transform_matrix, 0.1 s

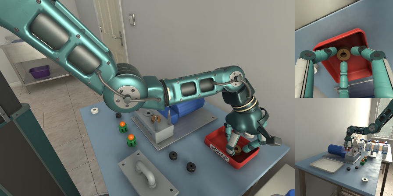R 574 160 27, 0 0 -100, -98 22 0, 37, tips 0 -27 152, 23 14 152, -23 13 152. Base. Camera 363 -206 435, -16 84 -52, 99 14 -6
matrix: -0.217 -0.976 0.004 0.574 -0.976 0.217 -0.003 0.160 0.002 -0.005 -1.000 0.027; gripper: 0.037; thumb: 0.000 -0.027 0.152; index: 0.023 0.014 0.152; middle: -0.023 0.013 0.152
base: 0.000 0.000 0.000

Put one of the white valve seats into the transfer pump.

matrix: -0.216 -0.976 0.004 0.574 -0.976 0.216 -0.003 0.160 0.002 -0.004 -1.000 0.054; gripper: 0.039; thumb: 0.000 -0.028 0.152; index: 0.024 0.014 0.152; middle: -0.024 0.014 0.152
